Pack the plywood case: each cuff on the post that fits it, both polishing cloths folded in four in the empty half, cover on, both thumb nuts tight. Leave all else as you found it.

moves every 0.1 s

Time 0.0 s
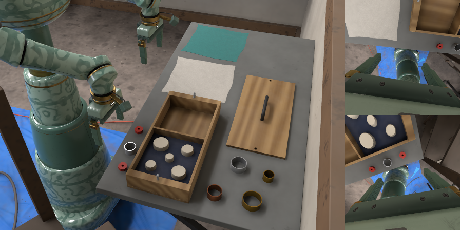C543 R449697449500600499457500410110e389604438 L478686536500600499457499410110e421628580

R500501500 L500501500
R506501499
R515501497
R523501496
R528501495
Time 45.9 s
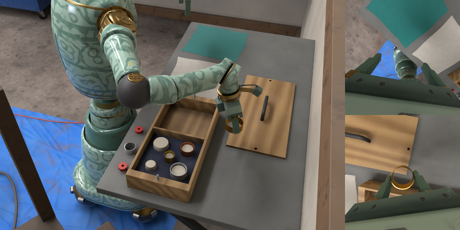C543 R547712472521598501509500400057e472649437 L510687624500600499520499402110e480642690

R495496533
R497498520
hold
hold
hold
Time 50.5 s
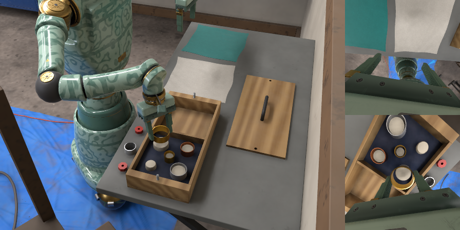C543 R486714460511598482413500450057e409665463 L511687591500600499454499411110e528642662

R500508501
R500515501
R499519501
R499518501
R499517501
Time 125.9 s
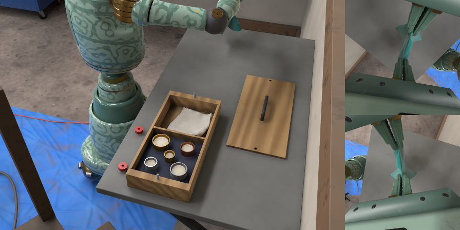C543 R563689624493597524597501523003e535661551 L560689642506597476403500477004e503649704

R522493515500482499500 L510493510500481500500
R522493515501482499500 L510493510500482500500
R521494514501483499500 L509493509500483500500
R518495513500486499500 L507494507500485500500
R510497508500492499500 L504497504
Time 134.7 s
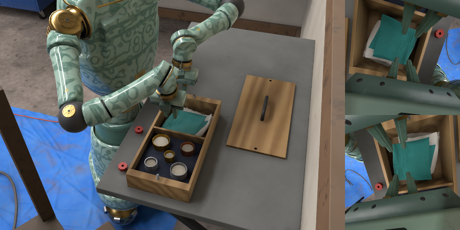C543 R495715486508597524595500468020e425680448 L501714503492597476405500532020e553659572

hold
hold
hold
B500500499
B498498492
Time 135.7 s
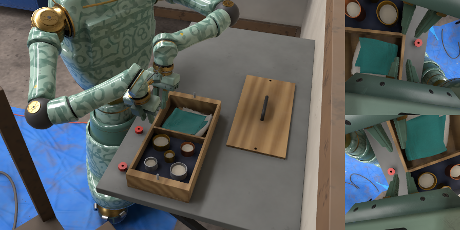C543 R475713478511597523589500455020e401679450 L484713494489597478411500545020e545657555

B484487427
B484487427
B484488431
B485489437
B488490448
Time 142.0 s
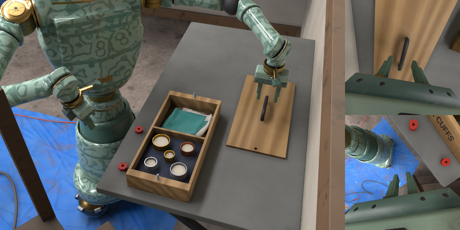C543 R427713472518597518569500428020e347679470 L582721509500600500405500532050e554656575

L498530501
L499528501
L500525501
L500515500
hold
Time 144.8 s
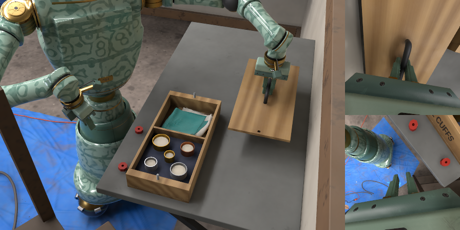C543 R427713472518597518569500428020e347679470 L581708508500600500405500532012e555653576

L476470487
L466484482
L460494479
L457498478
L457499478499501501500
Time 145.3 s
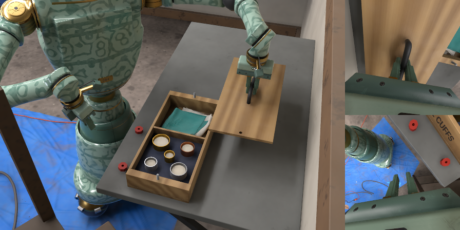C543 R427713472518597518569500428020e347679470 L562703498501600500405500532012e554650572

L457499478
L457499478
L458499478
L458499479
L457499479
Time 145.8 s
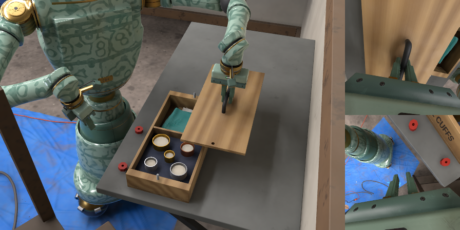C543 R427713472518597518569500428020e347679470 L539703487500600500405500532012e551649561

L458499478e489493473
L458499478
L458499479
L458499479
L459499479
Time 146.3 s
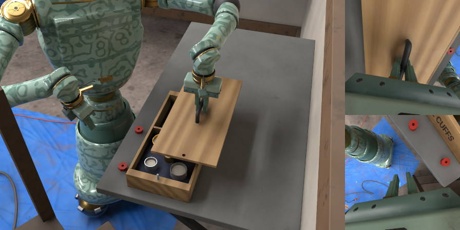C543 R427713472518597518569500428020e347679470 L517703476500600500405500533012e543647546

L459499479
L460500480
L467504483
L477508488
L489507495
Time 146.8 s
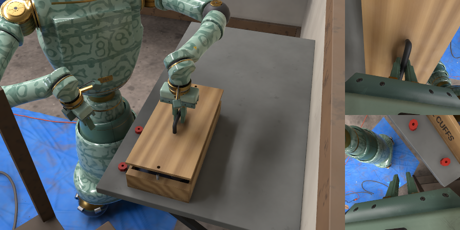C543 R427713471518597518569500428020e347679470 L500705468500600500406500533012e534647533

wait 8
L499499501
hold
hold
hold
L499505501
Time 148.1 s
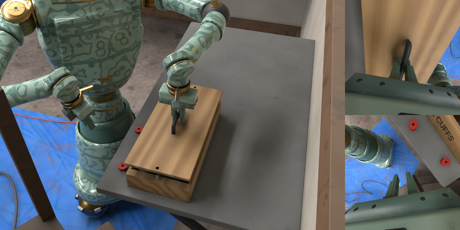C543 R427713472518597518569500428020e347679470 L500706468500600500406500533012e533648533

L499510502
L499508502
L500503501
L500504501
L499507501
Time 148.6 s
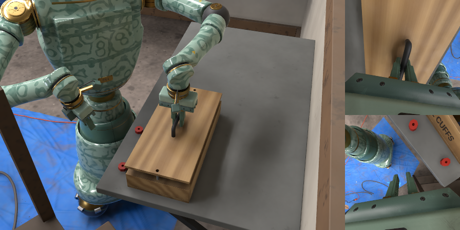C543 R427713472518597518569500428020e347679470 L500709468500600500406500533012e533650533

L500509501
L500508501
hold
L499501501
hold
hold
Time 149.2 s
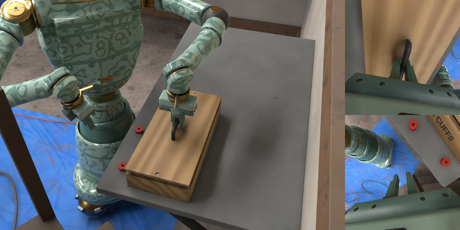C543 R427713472518597518569500428020e347679470 L500713468500600500406500533012e533652533

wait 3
L500502500
L500506500
L500508501
L499507501
L499504501
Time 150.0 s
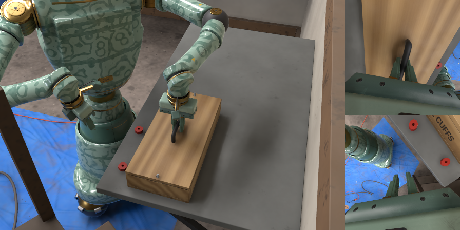C543 R427713472518597518569500428020e347679470 L500715468500600500406500533012e533654533

L499502501500500500500
hold
hold
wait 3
L500503501500500500528
hold
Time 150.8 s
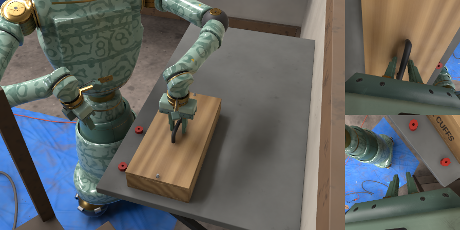C543 R427713472518597518569500428020e347679470 L500716468500600500406500533030e533654533

hold
hold
L500493500
L500478500
L492467504500500500510
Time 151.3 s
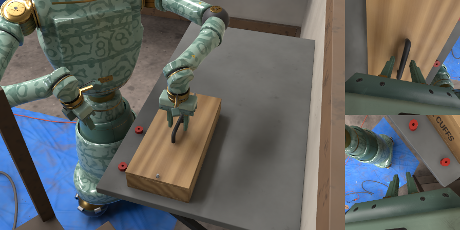C543 R427713472518597518569500428020e347679470 L500710468500600500406500533040e533652533

L480463510
L468473515
L458491520
L453508523
L453518523
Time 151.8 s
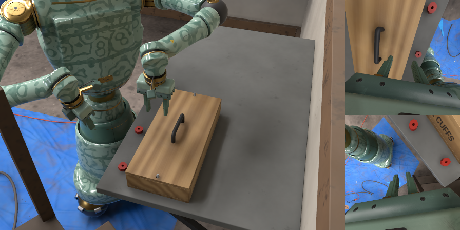C543 R427713472518597518569500428020e347679470 L480704478500600500406500533050e531643531

L457526521
L463534518
L473537513
L485535508
L494525503
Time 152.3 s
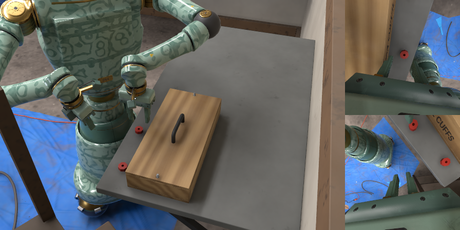C543 R427713472518597518569500428020e347679470 L466721485500600500406500533050e525652526

L498512501
hold
hold
hold
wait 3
L500506501500506500500
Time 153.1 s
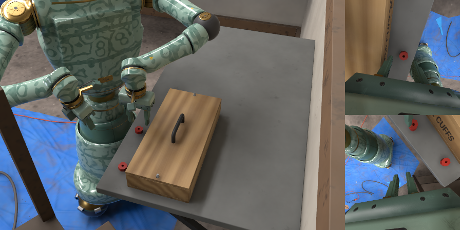C543 R427713472518597518569500428020e347679470 L466722485500600500406500533050e525654526

L499512501500512500500
L498515501500515500500
L498515502500515500500
L499515502500514500500
L499516501499511500500
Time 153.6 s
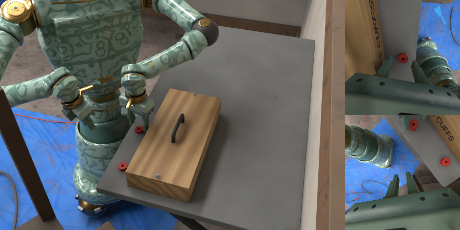C543 R427713472518597518569500428020e347679470 L465729486500600500416500555050e524660526

L499517501499506500500
L500517501
L500512501
L500505500500500500500
hold
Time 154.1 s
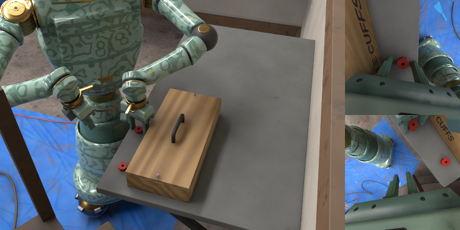C543 R427713472518597518569500428020e347679470 L465735486500600500420500559050e524664526

hold
L499500501500500500469
hold
L500501500
hold
hold
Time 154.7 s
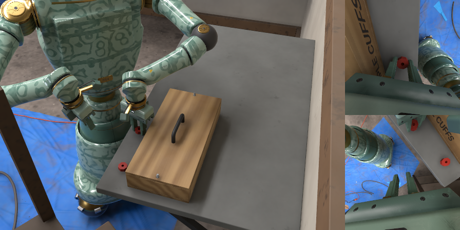C543 R427713472518597518569500428020e347679470 L465735486500600500420500560028e524664526

hold
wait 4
R507500493499506501530 L500487500
R515500486499513503500 L500472500
R520500483499516504500 L503459501
R521500482498517504500 L508454503
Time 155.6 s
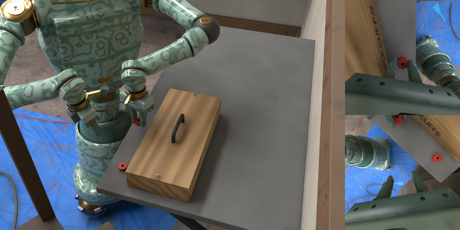C543 R432713467517597514558502418050e353677468 L466725486500600500420500559028e525657526

R520500481498517504500 L518458508
R520499481498517504500 L528469512
R521499481498518504500 L531483513
R521500481498518504500 L527494511
R520500481498517503500 L516500507
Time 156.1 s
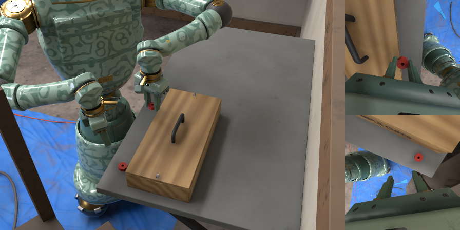C543 R444712455512599506526503403050e366672465 L479710491500600500420500560028e535647535

R519500481498517503500
R519500481498518504500
R518502482498517504500e527494502
R516505485498517504500
R513509488498517504500
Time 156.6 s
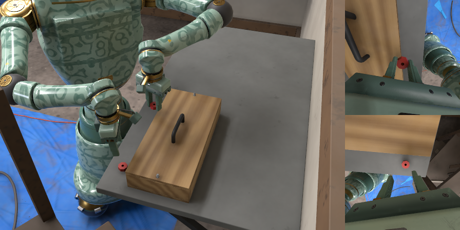C543 R453713446506600501494501400050e380669465 L480710491500600500420500560028e536647536

R510513491499518504500
R507518494500517503500
R504519496500515503500
R501518498500512503500
R500511500500507501500
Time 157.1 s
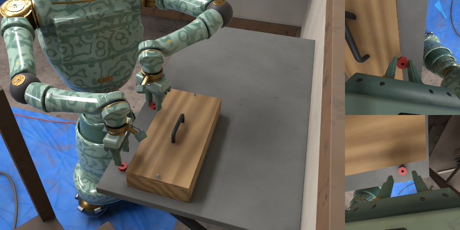C543 R456722443500600500468500405050e387670467 L480710491500600500420500560028e536647536

R499505501500503500500
hold
hold
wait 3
R500505500500494500500
R499510500500489500500
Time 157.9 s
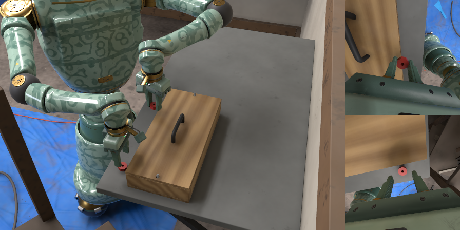C543 R456722443500600500470500405050e387670467 L480710491500600500420500560028e536647536

R499514501500485500500
R499515501500485500500
R499515501500486500500
R499515501500489500500
R499517501
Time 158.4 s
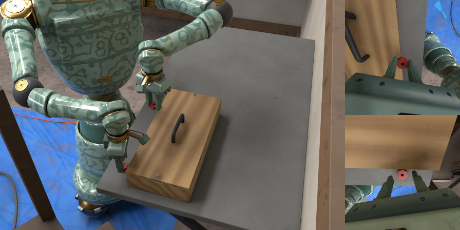C543 R455729443500600500492500400050e388675469 L480710491500600500420500560028e536647536

R500517501499498500500
R500512501
hold
hold
R500500500500500499469
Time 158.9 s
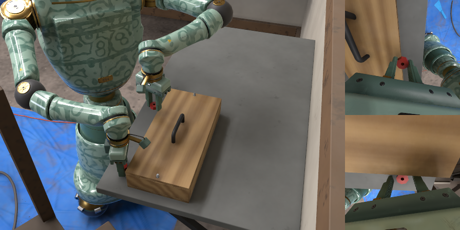C543 R455734443500600500496500400050e388678470 L480710491500600500420500560028e536647536

hold
hold
hold
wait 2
R500487500 L500492500
R500472500 L500485500
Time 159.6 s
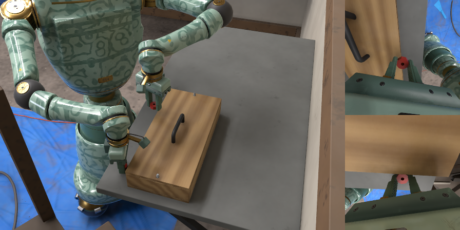C543 R455732443500600500496500400028e387677469 L480709491500600500420500560028e536647536

R499459500 L500488501
R499453501 L499496501
R500449500
R500451500 L500501500
R500459501
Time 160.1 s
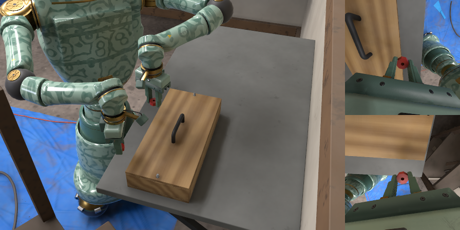C543 R455708443501600499496500400028e386663465 L480706491500600500420500560028e536644536

R500469501
R500484500
R500495500
hold
hold
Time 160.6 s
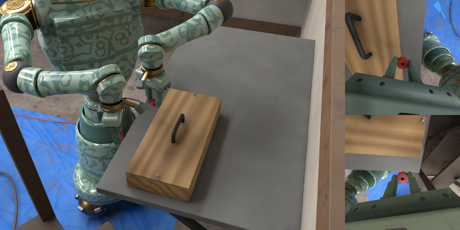C543 R455699443500600500496500400028e387657465 L480706491500600500420500560028e536644536

B500500503
B500500514
B500500529
B499500544
R501500501500500501500 B499501556
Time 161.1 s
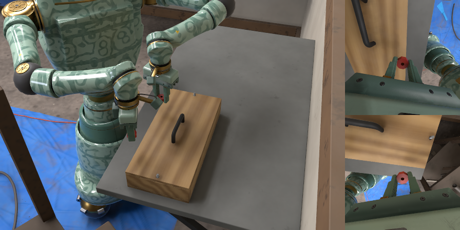C543 R468700448500600500505500400028e396657463 L488706497500600500414500552028e539644546

R500500501 B499501566
B499500571
B499500574
B500501573
B500501569
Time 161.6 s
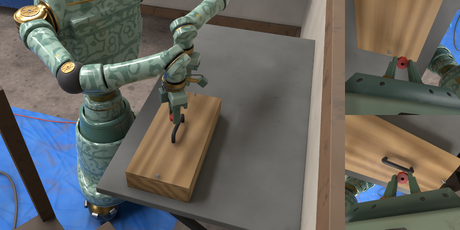C543 R501699467500600500531500405028e426657463 L507706520500600500404500528028e544644579

B499500561
B499500551
B500500537
B500500522
hold
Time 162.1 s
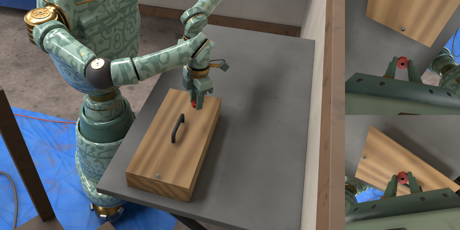C543 R516699480500600500544500410028e446657467 L515706534500600500401500514028e542644601

hold
hold
hold
hold
hold
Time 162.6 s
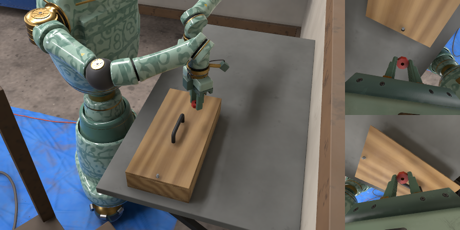C543 R516699480500600500544500410028e446657467 L515706534500600500401500514028e542644601

Re499486498
Re498477496
Re498474497
Re499475499
Re500474501
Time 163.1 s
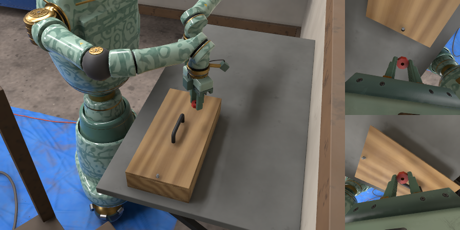C543 R516699480500600500544500410028e445647466 L515706534500600500401500514028e542644601

Re499479501
hold
hold
hold
R491501487500494500500 L501501497500497500500
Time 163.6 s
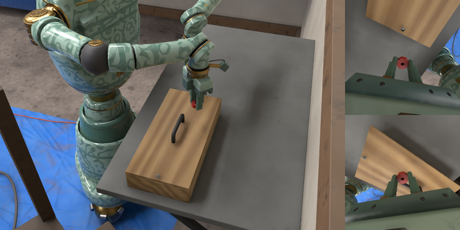C543 R516699480500600500544500410028e445642466 L515706534500600500401500514028e542644601

R483501473500487500500 L503501492500495500500
R477501464500483500500 L504500488500493500500
R475500461500482500500 L504500487500492500500
R475500460500481500500 L505500488500491500500
R475501461500480500500 L506500488500491500500
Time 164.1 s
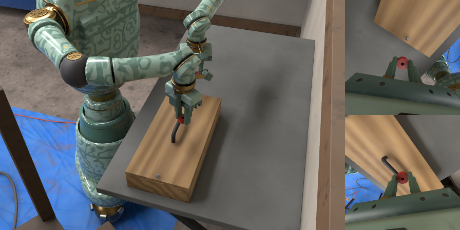C543 R504699462500600500568500427028e432646456 L517706528500600500400500501028e541644596

R475501461500481500500 L506501487499491499500
R475501461500481500500 L505501487499491499500
R475503460500481500500 L505501487500491500500
R476505460499481500500 L505501488500491500500
R476508461500481500500 L505502488500491500500
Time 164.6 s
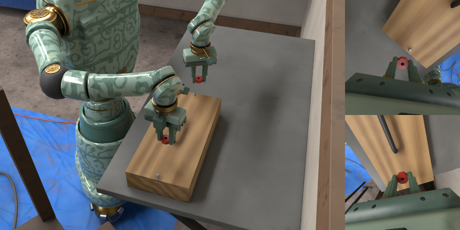C543 R490701439500600500591500458028e419650449 L520706520500600500402500483028e539643591

R476509462500481500500 L504503490500492500500
R475511461500481500500e480506495 L503505493500492500500
R477512463499481499500 L502507495499492500500
R482516472499483499500 L501508497499493500500
R489519484500482500500 L500508499500492500500
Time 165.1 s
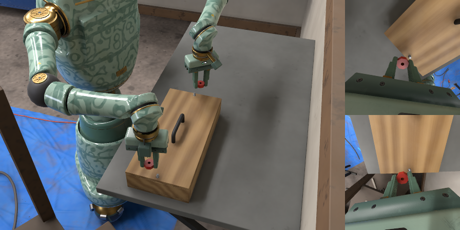C543 R478707422500600500600500490028e411655447 L521709517500600500405499469028e538644588

R495513493500471500500 L500505500500477500500
R499505498499459500500 L500502501500460500500
R499501500499452499500 L499500501500450500500
R499500501500451499500 L499500501500449500500
R499501501500450500500 L500500500500449500500
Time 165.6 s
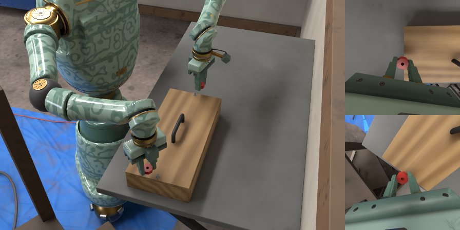C543 R478709421500600500578500562028e410660447 L521710517500600500453500412028e537639586

R500501501500450500500 L500500500500449500500
R500501500500450500500 L500500500500449500500
R500500500500451499500 L499501500500449500500
R500501501500451499500e501503500 L499501500500449500500
R500501501500454500500 L500500501500452500500
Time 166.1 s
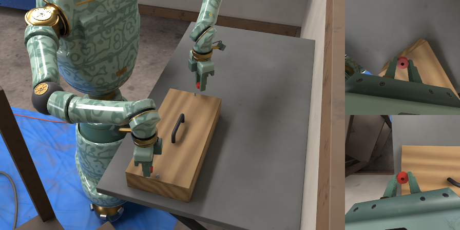C543 R478709421500600500500500600028e411663448 L521710517500600500542500409028e534630584

R500500500500470500500 L500500501500469500500
hold
L499501501500498500500
R499501501500500500500
hold
hold
